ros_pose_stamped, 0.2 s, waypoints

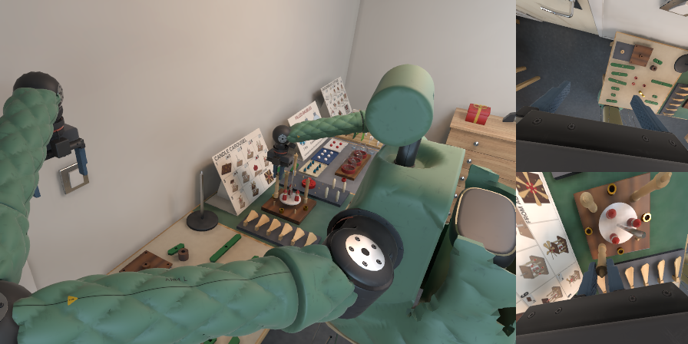R 623 -562 183, 0 1 -100, -100 -1 0, 18. L 742 362 575, 0 0 -100, 0 -100 0, 110. Base. Camera -8 764 1051, 42 -75 -50, -85 -52 6
right_pose: {position: {x: 0.6234, y: -0.5619, z: 0.1826}, orientation: {x: -0.711, y: 0.703, z: 0.003, w: 0.002}}
right_gripper: {position: 0.0181}
left_pose: {position: {x: 0.7416, y: 0.3624, z: 0.5745}, orientation: {x: -1.000, y: 0.000, z: 0.001, w: 0.001}}
left_gripper: {position: 0.1100}
base: {forward: 0.0000, left: 0.0000, turn_left: 0.000}

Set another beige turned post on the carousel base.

right_pose: {position: {x: 0.6244, y: -0.5519, z: 0.1646}, orientation: {x: -0.711, y: 0.703, z: 0.003, w: 0.002}}
right_gripper: {position: 0.0001}
left_pose: {position: {x: 0.7413, y: 0.3625, z: 0.5745}, orientation: {x: -1.000, y: 0.000, z: 0.001, w: 0.001}}
base: {forward: 0.0002, left: 0.0005, turn_left: 0.000}
